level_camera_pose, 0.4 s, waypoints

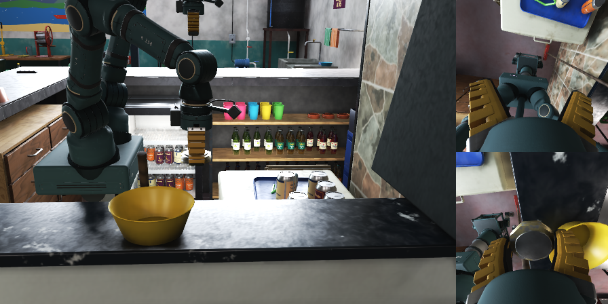R -69 291 894, -2 100 2, 11 2 -99, 62. L -113 48 1432, 0 100 0, 6 0 -100, 87. Camera 1469, 0 30 95, 100 -1 0
R483573474498600502511502401062 L472512608500600500506500400087

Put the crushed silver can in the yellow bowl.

R463579442498600501511502401034
